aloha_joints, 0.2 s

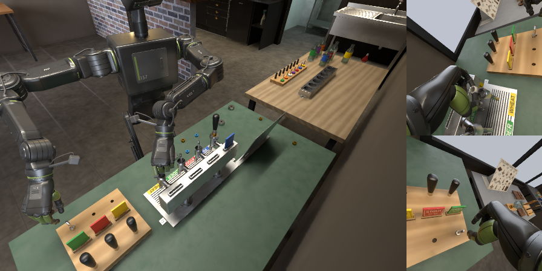R joints 105 77 -120 91 -118 49 -124, 511 -516 939, 0 1 -100, 89 -46 0, 8, tips 15 30 124, 15 63 125, 6 44 74, -10 40 66, -21 39 60. L joints 94 -6 -99 66 71 -54 47, 550 -173 985, -1 -1 -100, -84 55 0, 6, tips 17 -32 106, 18 -61 108, 6 -45 62, -10 -43 56, -22 -42 51. Torso joints 441. Base. Camera 1001 -297 1590, -60 40 -69, 53 85 3
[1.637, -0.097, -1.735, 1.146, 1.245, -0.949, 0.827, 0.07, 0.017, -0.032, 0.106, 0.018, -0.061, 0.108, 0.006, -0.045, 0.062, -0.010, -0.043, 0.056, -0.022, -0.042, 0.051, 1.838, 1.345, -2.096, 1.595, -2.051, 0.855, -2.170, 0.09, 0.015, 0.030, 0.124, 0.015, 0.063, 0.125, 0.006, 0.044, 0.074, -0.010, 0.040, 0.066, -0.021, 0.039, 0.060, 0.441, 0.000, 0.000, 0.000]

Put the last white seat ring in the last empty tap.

[1.605, -0.106, -1.713, 1.131, 1.217, -0.955, 0.809, 0.00, 0.018, -0.036, 0.104, 0.020, -0.054, 0.104, 0.006, -0.045, 0.062, -0.011, -0.042, 0.056, -0.021, -0.041, 0.051, 1.835, 1.344, -2.097, 1.594, -2.053, 0.851, -2.167, 0.09, 0.015, 0.030, 0.124, 0.015, 0.064, 0.125, 0.006, 0.044, 0.074, -0.010, 0.040, 0.066, -0.021, 0.039, 0.060, 0.442, 0.000, 0.000, 0.000]
